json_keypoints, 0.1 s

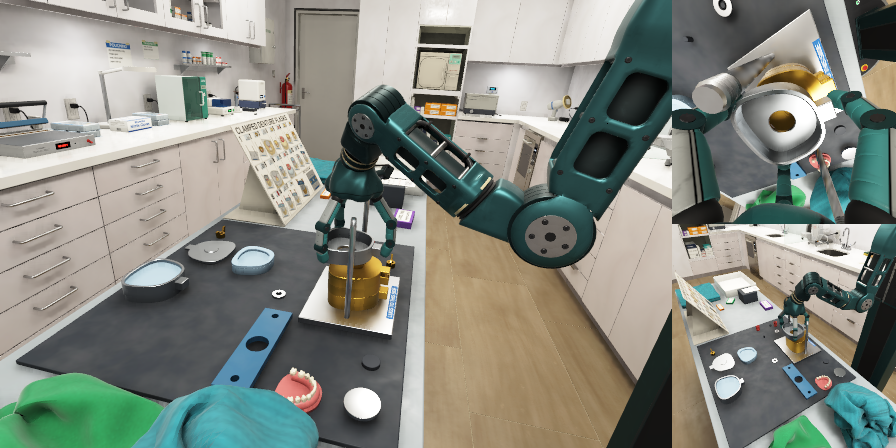R 428 -96 1005, 0 1 -100, -58 82 0, 110, tips 0 -62 153, 55 32 152, -56 32 152. Base. Camera 275 485 1287, 27 -88 -38, -95 -32 5
{"arm": {"points": [428.0, -96.5, 1125.2, 465.8, -148.8, 1005.0, 391.0, -42.6, 1005.5], "thumb": [0.0, -62.0, 152.7], "index": [54.7, 31.6, 152.4], "middle": [-56.0, 32.3, 152.3]}, "base": [0.0, 0.0, 0.000]}

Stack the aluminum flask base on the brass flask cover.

{"arm": {"points": [413.3, -96.4, 1123.6, 448.2, -141.3, 1003.2, 377.0, -50.5, 1004.0], "thumb": [0.0, -25.9, 147.6], "index": [7.8, 4.2, 140.4], "middle": [-7.8, 4.8, 141.1]}}
